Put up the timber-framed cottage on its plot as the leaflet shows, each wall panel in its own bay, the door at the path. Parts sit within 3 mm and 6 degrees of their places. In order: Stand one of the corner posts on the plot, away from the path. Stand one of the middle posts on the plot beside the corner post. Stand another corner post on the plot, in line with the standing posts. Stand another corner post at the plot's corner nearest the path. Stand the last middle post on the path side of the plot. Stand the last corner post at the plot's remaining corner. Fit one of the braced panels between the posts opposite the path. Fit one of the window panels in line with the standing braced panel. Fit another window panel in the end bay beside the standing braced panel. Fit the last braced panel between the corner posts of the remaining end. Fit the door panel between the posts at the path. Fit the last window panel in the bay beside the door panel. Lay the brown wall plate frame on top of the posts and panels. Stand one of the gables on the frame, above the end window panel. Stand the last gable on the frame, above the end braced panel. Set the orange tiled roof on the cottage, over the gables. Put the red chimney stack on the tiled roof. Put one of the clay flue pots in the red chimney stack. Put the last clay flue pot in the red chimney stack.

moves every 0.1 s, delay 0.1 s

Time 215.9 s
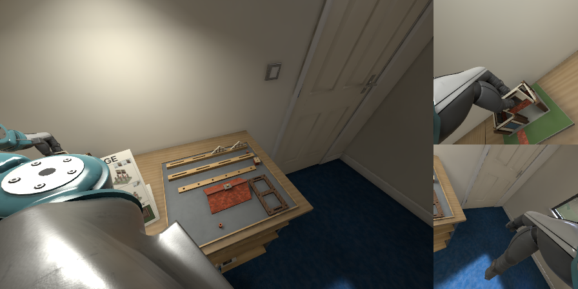C542 R600578263500600500568500573096t515488623i521606624m504606625e617554185 L342605351500600507538506408001t515462624i522448626m504445625e380530267 E543541

L499509500
L500508500
L500507500
L500505500m500505498
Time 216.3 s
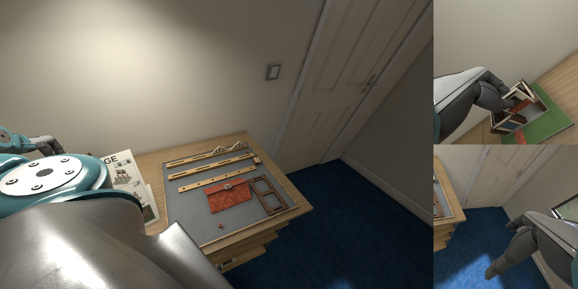C542 R600578263500600500568500573096t515488623i521606624m504606625e617554185 L342609352500600507538507408001t515462624i522448626m504445625e380532267 E543541

hold
hold
hold
hold
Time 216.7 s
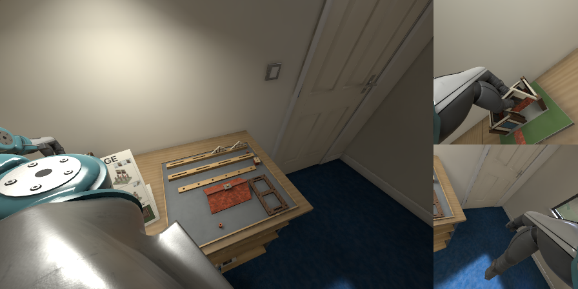C542 R600578263500600500568500573096t515488623i521606624m504606625e617554185 L342610352500600507538507408001t514462624i522448626m504445626e379533268 E543541

L500496500
L500491500t504485495
L500488500
L500487500
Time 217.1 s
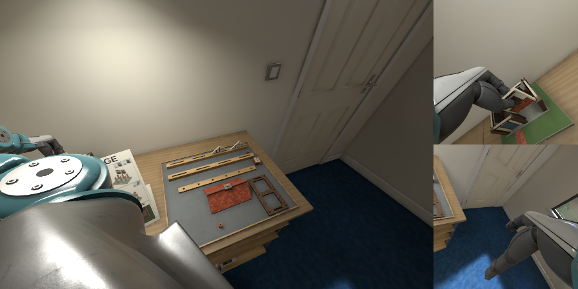C542 R600578263500600500568500573096t515488623i521606624m504606625e617554185 L342607351500600507538507408001t515463625i522448626m504445626e380532267 E543541

L500487500
L500489500
L500493500
hold
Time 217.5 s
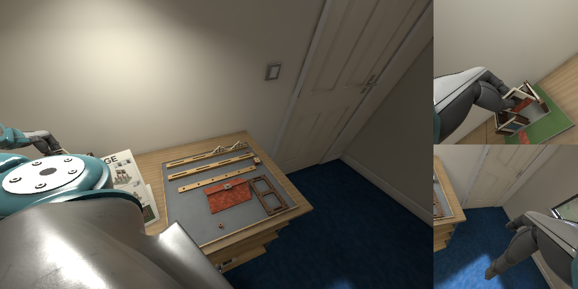C542 R600578263500600500568500573096t515488623i521606624m504606625e617554185 L342602352500600507538507408001t515463625i522448626m504445626e380529266 E543541

hold
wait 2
L506500505500503499500
L513500512501505498500
L520500519501508498500
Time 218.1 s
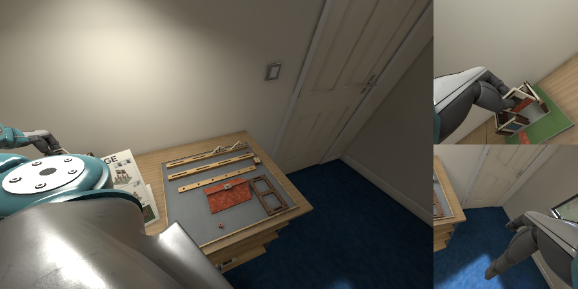C542 R600578263500600500568500573096t515488623i521606624m504606625e617554185 L343602352500600507537506407001t515463625i522448626m504445626e380529266 E543541

L526500523500511498500
L529500525500512497500
L528501524501511497500
L522509519501509498500
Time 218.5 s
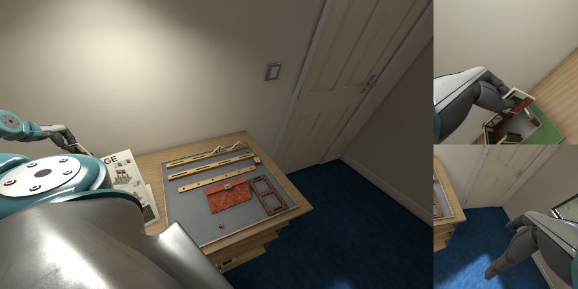C542 R600578263500600500568500573096t515488623i521606624m504606625e617554185 L353602361505600507524506403001t515463625i522448626m504445626e379533270 E543541

L516517514501507498500
L508525507500504499500m501505497
L503530503e500515510
L500532500
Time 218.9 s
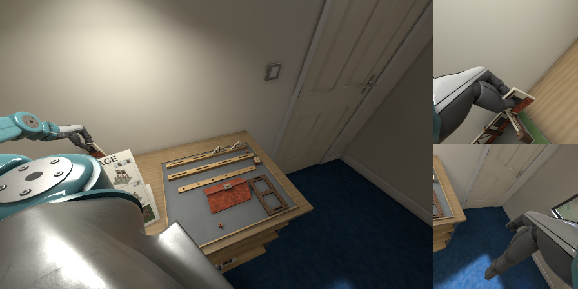C542 R600578263500600500568500573096t515488623i521606624m504606625e617554185 L361609367508599508513506401001t515463625i522448626m504445625e379540275 E543541

L500532499
L500529500
L500525500
L500517500
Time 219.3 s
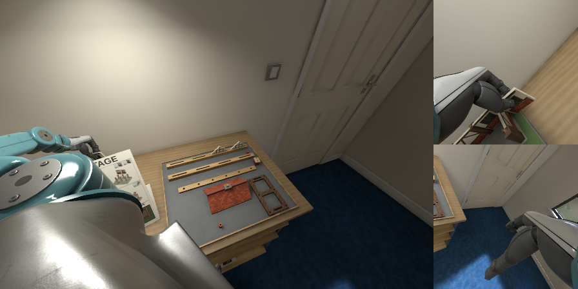C542 R600578263500600500568500573096t515488623i521606624m504606625e617554185 L361622368508599508513506401001t515463625i522448626m505445625e380548278 E543541

L500510499
L502505500
L505503500
L507502501
